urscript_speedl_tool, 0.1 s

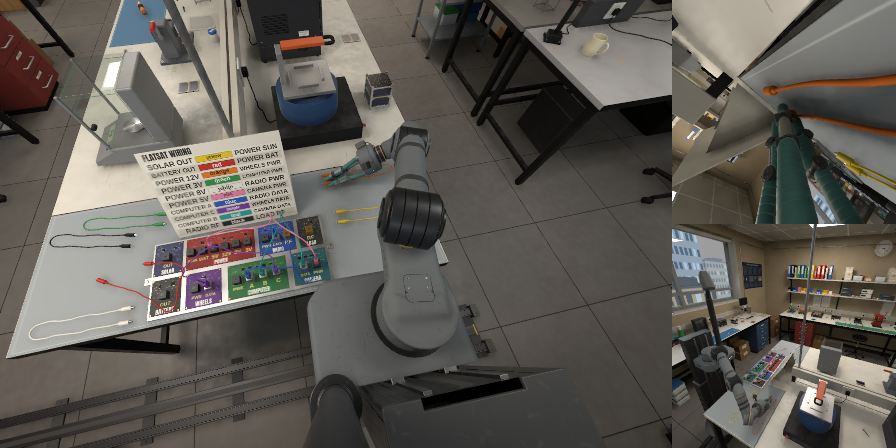R -24 820 619, -86 46 -21, 45 89 10, 16. Base. Camera 1707, 0 89 46, 100 0 0

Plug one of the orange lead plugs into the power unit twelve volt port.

speedl(in_tool([-0.009, -0.156, -0.066, -0.15, -0.08, -0.01]), a=5)
rq_move(235)
set_base([0.000, 0.000, 0.00])
